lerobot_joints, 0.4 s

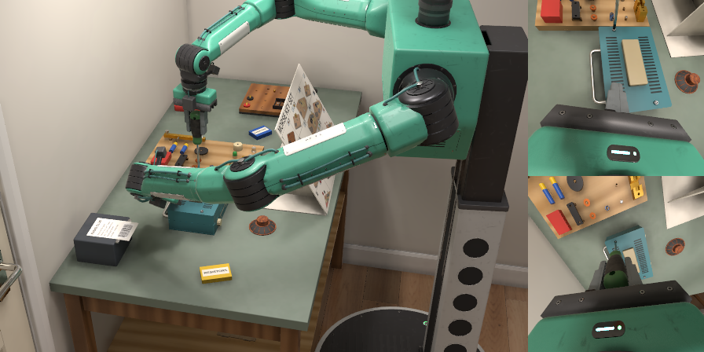R joints 89 28 -99 86 90 -80 -15, 643 -120 221, 0 0 -100, -96 29 0, 33. L joints 69 16 -94 49 129 -66 84, 677 23 81, -25 -66 -71, -93 36 -1, 0. Torso joints 764. Base. Camera 278 1639 1245, 8 -83 -55, -99 -10 0
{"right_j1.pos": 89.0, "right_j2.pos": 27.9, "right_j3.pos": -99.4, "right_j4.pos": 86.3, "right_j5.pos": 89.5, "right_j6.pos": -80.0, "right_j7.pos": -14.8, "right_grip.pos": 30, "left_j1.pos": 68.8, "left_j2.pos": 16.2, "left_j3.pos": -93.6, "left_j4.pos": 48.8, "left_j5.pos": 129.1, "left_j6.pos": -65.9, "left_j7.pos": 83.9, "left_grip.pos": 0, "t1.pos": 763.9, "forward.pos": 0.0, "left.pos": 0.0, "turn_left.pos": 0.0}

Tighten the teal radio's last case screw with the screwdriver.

{"right_j1.pos": 88.9, "right_j2.pos": 27.8, "right_j3.pos": -99.7, "right_j4.pos": 85.7, "right_j5.pos": 89.4, "right_j6.pos": -79.5, "right_j7.pos": 40.6, "right_grip.pos": 21, "left_j1.pos": 68.4, "left_j2.pos": 15.7, "left_j3.pos": -94.1, "left_j4.pos": 48.3, "left_j5.pos": 128.7, "left_j6.pos": -65.9, "left_j7.pos": 84.0, "left_grip.pos": 0, "t1.pos": 761.4, "forward.pos": 0.0, "left.pos": 0.0, "turn_left.pos": 0.0}
